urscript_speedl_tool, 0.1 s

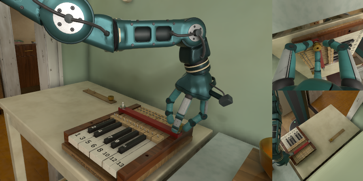R 131 267 502, -25 97 -2, -96 -26 -9, 34, tips 0 -25 152, 22 13 152, -22 13 152. Base. Camera 358, 2 33 94, 100 -6 0

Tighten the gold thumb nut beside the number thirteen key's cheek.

speedl(in_tool([0.000, 0.000, 0.000, 0.00, 0.00, 0.00]), a=5)
rq_move(208)
set_thumb([0.000, 0.020, 0.000])
set_index([-0.020, -0.011, 0.000])
set_middle([0.016, -0.010, 0.000])
set_base([0.000, 0.000, 0.00])
